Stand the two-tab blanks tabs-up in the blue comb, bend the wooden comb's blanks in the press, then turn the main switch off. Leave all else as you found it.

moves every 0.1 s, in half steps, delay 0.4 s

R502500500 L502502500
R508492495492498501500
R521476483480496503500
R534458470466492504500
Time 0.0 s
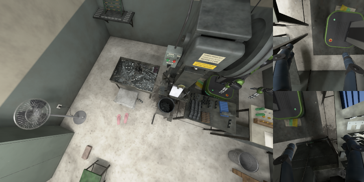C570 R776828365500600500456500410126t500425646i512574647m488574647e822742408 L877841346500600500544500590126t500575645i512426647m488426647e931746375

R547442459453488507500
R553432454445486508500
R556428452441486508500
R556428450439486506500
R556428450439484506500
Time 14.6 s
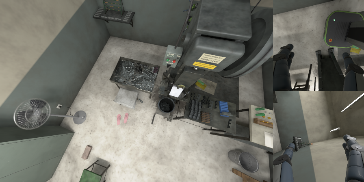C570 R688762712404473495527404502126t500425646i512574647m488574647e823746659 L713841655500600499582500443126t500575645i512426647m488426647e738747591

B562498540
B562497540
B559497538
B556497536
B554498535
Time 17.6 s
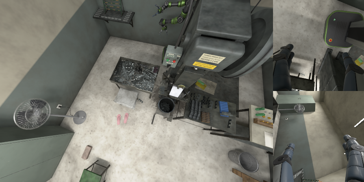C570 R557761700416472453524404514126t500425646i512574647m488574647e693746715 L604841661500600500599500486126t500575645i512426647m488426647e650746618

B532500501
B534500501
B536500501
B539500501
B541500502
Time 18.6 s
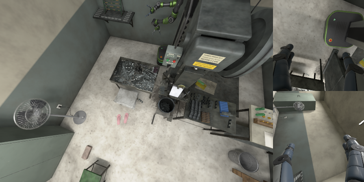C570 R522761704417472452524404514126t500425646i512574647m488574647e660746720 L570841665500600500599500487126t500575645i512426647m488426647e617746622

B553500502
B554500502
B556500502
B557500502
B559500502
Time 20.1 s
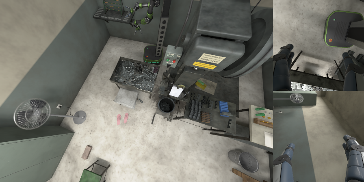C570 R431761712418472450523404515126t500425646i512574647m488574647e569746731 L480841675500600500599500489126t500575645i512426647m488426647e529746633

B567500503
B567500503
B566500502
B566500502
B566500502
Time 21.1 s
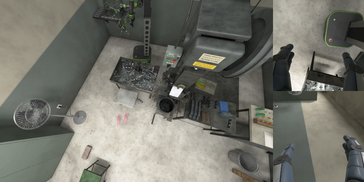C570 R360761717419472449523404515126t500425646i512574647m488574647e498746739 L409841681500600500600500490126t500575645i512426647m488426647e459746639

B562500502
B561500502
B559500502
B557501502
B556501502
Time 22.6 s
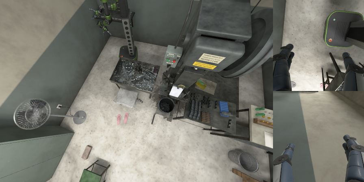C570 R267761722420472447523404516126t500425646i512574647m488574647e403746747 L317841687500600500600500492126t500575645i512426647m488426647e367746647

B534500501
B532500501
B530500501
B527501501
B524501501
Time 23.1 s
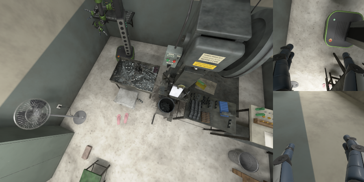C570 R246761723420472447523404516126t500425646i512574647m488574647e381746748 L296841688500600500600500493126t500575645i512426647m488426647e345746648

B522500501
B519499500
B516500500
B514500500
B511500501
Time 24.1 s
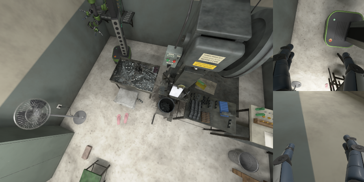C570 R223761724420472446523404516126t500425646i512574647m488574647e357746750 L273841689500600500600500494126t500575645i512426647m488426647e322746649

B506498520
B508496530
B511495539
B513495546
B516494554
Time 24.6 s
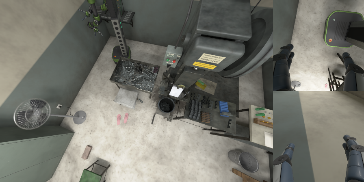C570 R221761722421472445523404516126t500425646i512574647m488574647e355746750 L272841688500600500600500495126t500575645i512426647m488426647e320746649

B518493561
B519492568
B520492573
B522492577
B523492580
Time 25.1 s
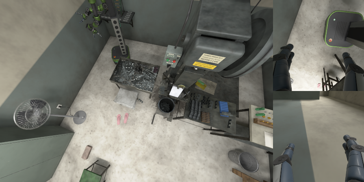C570 R211761702432472432519404520126t500425646i512574647m488574647e340746752 L267841676500600500599500512126t500575645i512426647m488426647e321746647

B524492582
B524491582
B524491582
B523492580
B522492578
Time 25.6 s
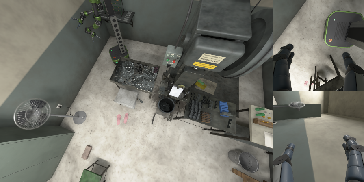C570 R204761665453472416513404524126t500425646i512574647m488574647e314746749 L265841656500600500592500540126t500575645i512426647m488426647e324746643

B521492574
B520492569
B518493563
B516494556
B514495549
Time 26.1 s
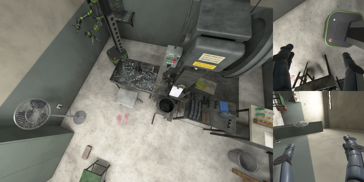C570 R207761625480472406505404527126t500425646i512574647m488574647e287746738 L268841635500600500576500565126t500575645i512426647m488426647e329746640

B511495541
B509496532
B506497522
B504499513
hold
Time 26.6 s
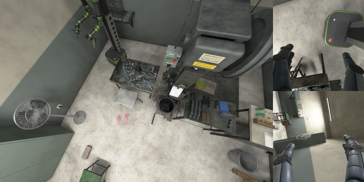C570 R217761598501472404499404528126t500425646i512574647m488574647e270746725 L274841621500600500560500580126t500575645i512426647m488426647e333746639

hold
hold
hold
hold
hold
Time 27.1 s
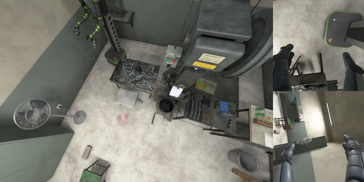C570 R220761591507472404498404528126t500425646i512574647m488574647e265746720 L276841617500600500556500583126t500575645i512426647m488426647e334746639

B501500500
B504500501
B508501502
B512501503
B515501504
B519501505
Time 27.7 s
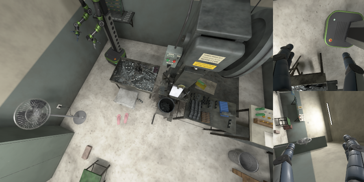C570 R220761591506472404498404528126t500425646i512574647m488574647e265746720 L276841617500600500556500583126t500575645i512426647m488426647e334746638

B522502506
B526502507
B529502508
B532502508
B535503509
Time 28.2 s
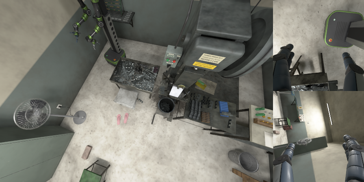C570 R218761584508472404497404528126t500425646i512574647m488574647e261746713 L274841611500600500555500584126t500575645i512426647m488426647e331746633

B538503510
B541504511
B544504511
B546504512
B549504513
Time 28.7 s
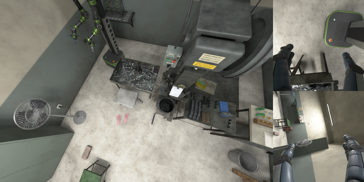C570 R214761567510472404497404528126t500425646i512574647m488574647e253746698 L268841596500600500552500585126t500575645i512426647m488426647e325746619

B551504513
B554504514
B556505515
B558505515
B559505515
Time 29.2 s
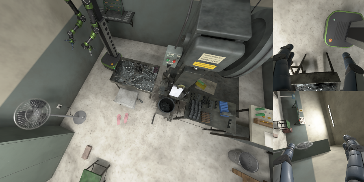C570 R208761542515472405495404527126t500425646i512574647m488574647e241746674 L261841572500600500548500587126t500575645i512426647m488426647e317746599

B560505516
B562505516
B563505516
B565506517
B565506517
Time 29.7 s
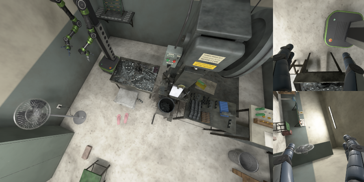C570 R202761510520472406494404527126t500425646i512574647m488574647e228746643 L253841543500600500544500590126t500575645i512426647m488426647e308746572

B566506517
B566506517
B566506517
B566506517
B566506518
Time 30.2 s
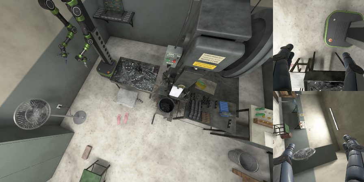C570 R197761473526472407492404527126t500425646i512574647m488574647e215746608 L246841509500600500538500593126t500575645i512426647m488426647e299746542

B566506517
B565505517
B564505517
B563505517
B563506516
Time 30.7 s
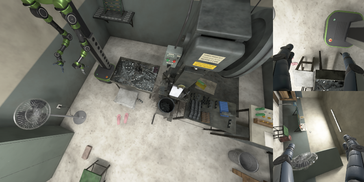C570 R195761434532472409491404526126t500425646i512574647m488574647e204746570 L242841474500600500532500595126t500575645i512426647m488426647e292746510

B561505516
B559505515
B557505515
B556505514
B554504514
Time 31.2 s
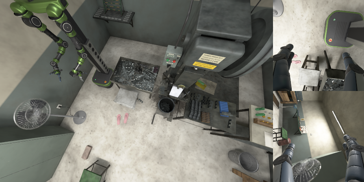C570 R195761397537472411489404525126t500425646i512574647m488574647e196746533 L239841439500600500526500597126t500575645i512426647m488426647e288746478

B552504513
B549504513
B546504512
B544504512
B541504511
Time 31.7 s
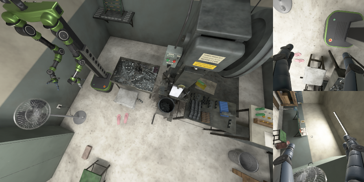C570 R197761363542472414488404525126t500425646i512574647m488574647e190746500 L239841408500600500521500598126t500575645i512426647m488426647e285746450

B538503510
B535503509
B532502508
B529502507
B526502507
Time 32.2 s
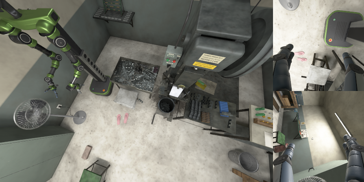C570 R200761337546472416486404524126t500425646i512574647m488574647e187746473 L240841384500600500516500599126t500575645i512426647m488426647e284746428

B522502506
B518501505
B515501504
B512501503
B508501502
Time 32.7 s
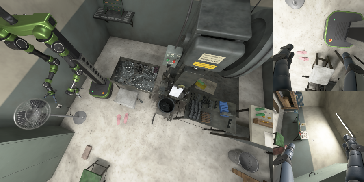C570 R203761319548472417486404524126t500425646i512574647m488574647e186746454 L241841367500600500513500599126t500575645i512426647m488426647e284746412

B504500501
hold
hold
hold
B504501501
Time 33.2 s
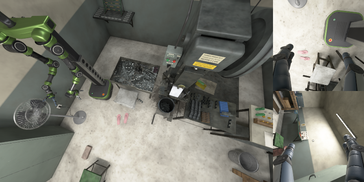C570 R205761311550472418485404523126t500425646i512574647m488574647e186746446 L242841359500600500512500599126t500575645i512426647m488426647e284746405

B512502504
B522504507
B531506509
B539508512
B546509514
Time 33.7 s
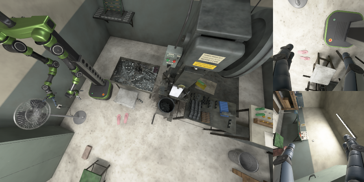C570 R205761311550472418485404524126t500425646i512574647m488574647e185746445 L242841359500600500512500599126t500575645i512426647m488426647e284746404

B551511516
B555511517
B557512518
B558512518
B557512517
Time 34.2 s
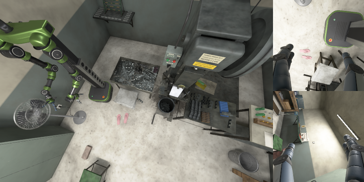C570 R211761291553472420484404523126t500425646i512574647m488574647e187746425 L247841341500600500508500600126t500575645i512426647m488426647e287746388

B554511516
B550510516
B545509514
B538508512
B530506509
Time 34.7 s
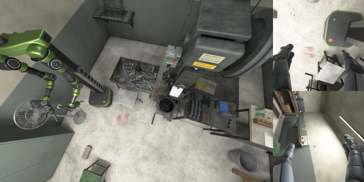C570 R224761258558472423483404522126t500425646i512574647m488574647e191746391 L257841311500600500501500600126t500575645i512426647m488426647e294746360

B521504507
B512502504
B505501501
B506499500
B512498501
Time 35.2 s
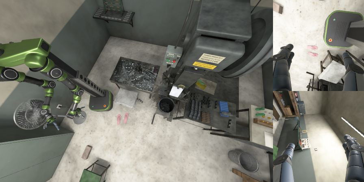C570 R236761235562473426482404521126t500425646i512574647m488574647e196746366 L266841288500600500496500600126t500575645i512426647m488426647e300746341

B520498503
B527498503
B534497504
B540496504
B545495505
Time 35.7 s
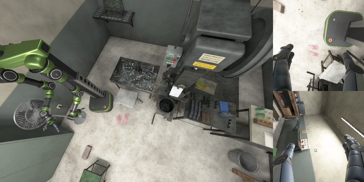C570 R237760231562472427482404521126t500425646i512574647m488574647e197746360 L267841285500600499496501600126t500575645i512426647m488426647e301746335

B549495505
B552495506
B556495506
B559494507
B561494507
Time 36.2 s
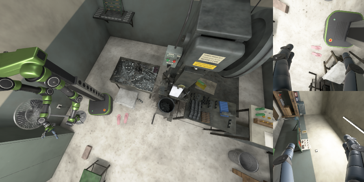C570 R239761210563472428482404521126t500425646i512574647m488574647e196746340 L267841265500600500494500600126t500575645i512426647m488426647e300746317

B561494507
B561494506
B560494506
B558494507
B555495507
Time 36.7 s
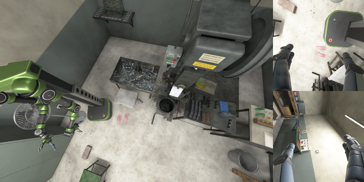C570 R241761180565472429481404520126t500425646i512574647m488574647e195746308 L268841235500600500492500600126t500575645i512426647m488426647e300746288

B552495506
B548495505
B543495505
B538496504
B532497503
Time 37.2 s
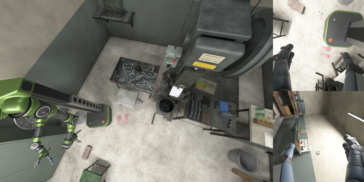C570 R244761148567472431480404520126t500425646i512574647m488574647e195746275 L270841203500600500489500599126t500575645i512426647m488426647e300746257

B525498503
B518498502
B511499501
B505500501
B504499507
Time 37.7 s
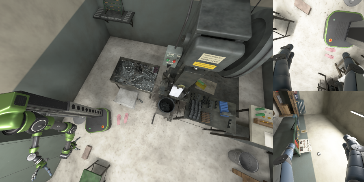C570 R246761125568472432480404519126t500425646i512574647m488574647e195746252 L271841181500600500488500599126t500575645i512426647m488426647e301746236

B510498518
B519498530
B527497541
B534496551
B540496559
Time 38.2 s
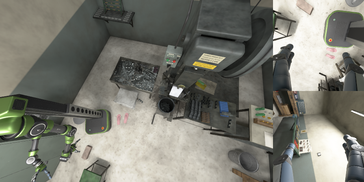C570 R248761120569472433480404519126t500425646i512574647m488574647e196746246 L272841176500600500487500599126t500575645i512426647m488426647e301746231

B545496567
B548496573
B550496577
B551496578
B551496578
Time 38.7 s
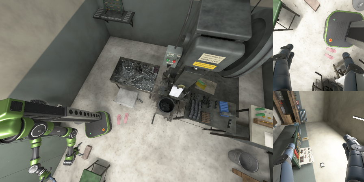C570 R271761106578472445477404516126t500425646i512574647m488574647e199746221 L286841165500600500471500596126t500575645i512426647m488426647e306746224

B550496577
B548496573
B544496568
B539496560
B534496551
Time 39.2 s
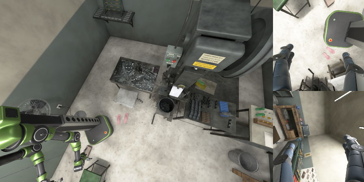C570 R316761091591472469474404509126t500425646i512574647m488574647e215746182 L314841152500600500445500584126t500575645i512426647m488426647e317746214

B527497541
B520497531
B512498519
hold
hold
